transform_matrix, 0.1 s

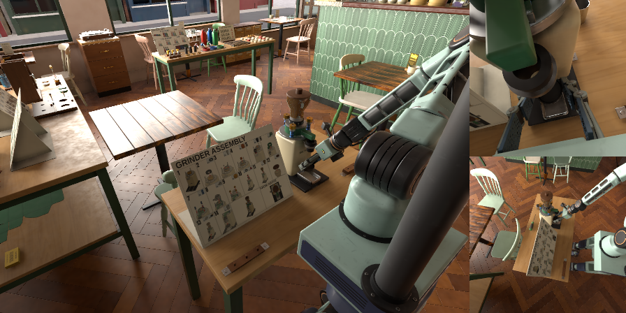R 420 -260 84, 58 0 -82, -1 -100 0, 56. Base. Camera -136 486 734, 68 -46 -57, -58 -82 -3
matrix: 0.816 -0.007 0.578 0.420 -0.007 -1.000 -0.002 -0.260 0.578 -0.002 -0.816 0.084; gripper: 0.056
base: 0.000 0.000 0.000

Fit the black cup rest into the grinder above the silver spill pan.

matrix: 0.816 -0.007 0.578 0.420 -0.007 -1.000 -0.003 -0.260 0.578 -0.002 -0.816 0.085; gripper: 0.066
